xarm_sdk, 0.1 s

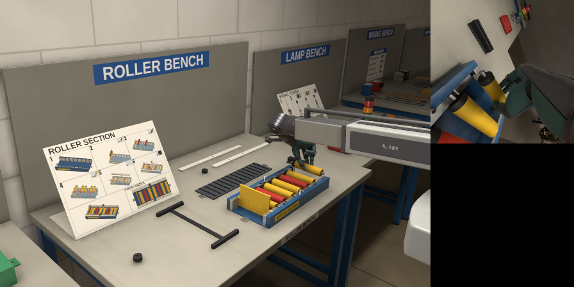R 626 -157 75, -44 -2 -90, 4 -100 0, 26, tips 15 26 122, 23 68 123, 6 66 123, -8 28 64, -17 31 56. Base. Camera -115 1110 704, 66 -66 -35, -70 -71 1
arm.set_servo_cartesian([625.8, -156.9, 75.3, -179.9, 26.4, 2.4])
arm.set_gripper_position(236)
arm.move_thumb(15.2, 25.9, 122.3)
arm.move_index(23.4, 67.5, 123.2)
arm.move_middle(5.8, 66.2, 123.0)
arm.move_ring(-8.2, 28.5, 64.5)
arm.move_little(-17.0, 30.9, 56.2)
base.move(0.0, 0.0, 0.0)

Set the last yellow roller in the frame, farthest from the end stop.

arm.set_servo_cartesian([626.4, -157.1, 75.7, -179.5, 26.9, 2.6])
arm.set_gripper_position(97)
arm.move_thumb(16.3, 42.5, 117.3)
arm.move_index(22.3, 58.0, 121.3)
arm.move_middle(5.7, 59.1, 120.1)
arm.move_ring(-8.4, 28.6, 62.6)
arm.move_little(-16.2, 31.0, 57.6)
